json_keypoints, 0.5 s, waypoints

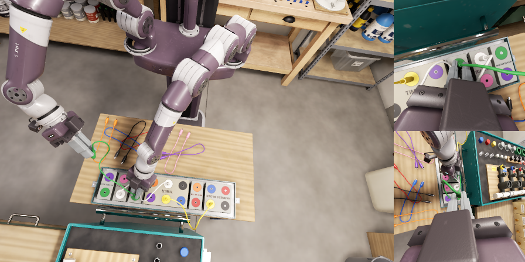R 535 -253 271, 40 52 -75, 87 3 49, 10. L 621 -129 60, 50 -24 -83, -44 -90 -1, 11. Base. Camera 706 28 873, -42 6 -90, -8 99 11
{"right": {"points": [487.5, -315.9, 360.8, 522.1, -253.4, 263.2, 548.5, -252.4, 277.8]}, "left": {"points": [561.3, -100.4, 160.3, 614.1, -142.9, 60.0, 628.1, -114.7, 60.3]}, "base": [0.0, 0.0, 0.000]}

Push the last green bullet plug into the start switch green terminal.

{"right": {"points": [488.2, -316.1, 360.4, 527.3, -253.5, 265.2, 545.1, -252.7, 275.2]}, "left": {"points": [561.6, -99.0, 159.9, 609.9, -151.3, 60.1, 632.2, -106.1, 59.9]}, "base": [0.1, 0.1, -0.001]}
